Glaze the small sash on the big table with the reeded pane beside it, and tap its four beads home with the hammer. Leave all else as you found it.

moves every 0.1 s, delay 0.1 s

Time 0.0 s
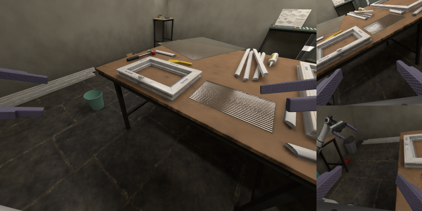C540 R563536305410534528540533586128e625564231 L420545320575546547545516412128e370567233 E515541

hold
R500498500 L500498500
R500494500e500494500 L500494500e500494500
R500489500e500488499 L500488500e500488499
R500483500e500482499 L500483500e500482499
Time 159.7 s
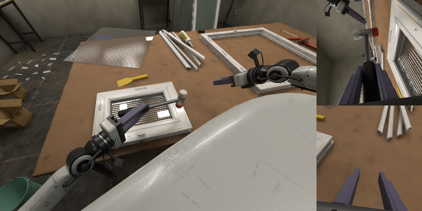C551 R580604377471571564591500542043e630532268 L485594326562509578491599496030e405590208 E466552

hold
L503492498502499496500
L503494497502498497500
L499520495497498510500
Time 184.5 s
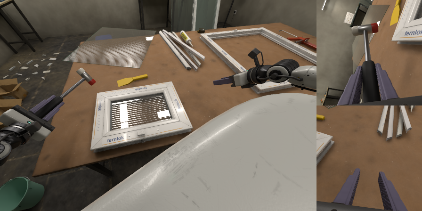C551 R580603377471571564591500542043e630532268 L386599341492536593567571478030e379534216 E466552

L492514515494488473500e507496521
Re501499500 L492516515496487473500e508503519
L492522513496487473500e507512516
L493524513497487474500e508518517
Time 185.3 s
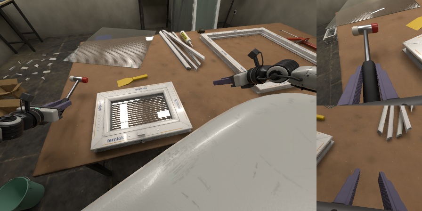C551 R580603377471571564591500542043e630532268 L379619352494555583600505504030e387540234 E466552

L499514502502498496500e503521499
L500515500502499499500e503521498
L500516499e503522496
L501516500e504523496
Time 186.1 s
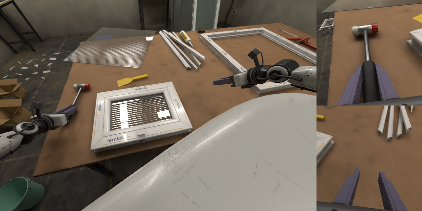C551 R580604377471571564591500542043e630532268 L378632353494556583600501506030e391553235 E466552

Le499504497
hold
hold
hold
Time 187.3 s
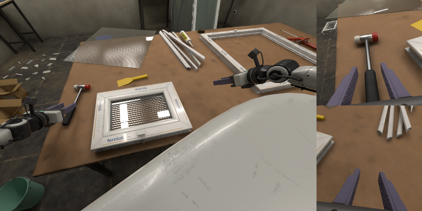C551 R580604377471571564591500542043e630532268 L379619350493555583600503506054e385539230 E466552

L501473478
L501479482
L501485488
L501491492
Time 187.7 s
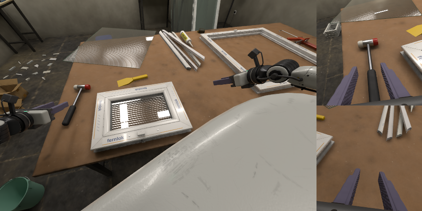C551 R580603377471571564591500542043e630532268 L379609342493555583600503506054e381529223 E466552

L501496496
hold
hold
hold
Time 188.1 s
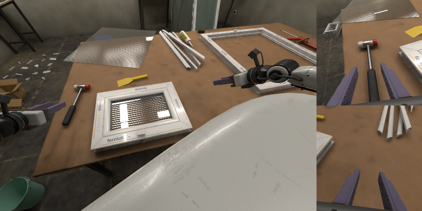C551 R580603377471571564591500542043e630532268 L380607340494555583600503506054e381528222 E466552

hold
L499501501
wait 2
L500500500
hold
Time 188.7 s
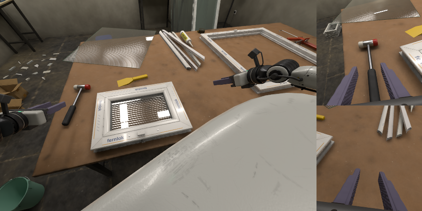C551 R580603377471571564591500542043e630532268 L379607340494555583600503506054e381528222 E466552

hold
hold
hold
hold
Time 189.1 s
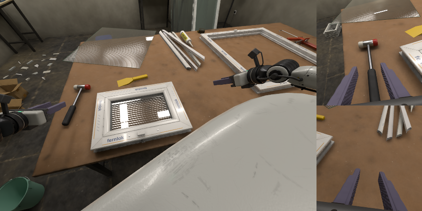C551 R580603377471571564591500542043e630532268 L379607340494555583600503506054e381528222 E466552

hold
hold
hold
hold
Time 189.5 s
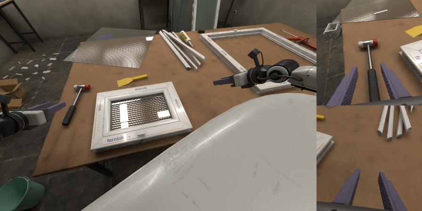C551 R580603377471571564591500542043e630532268 L379607340494555583600503506054e381528222 E466552

done
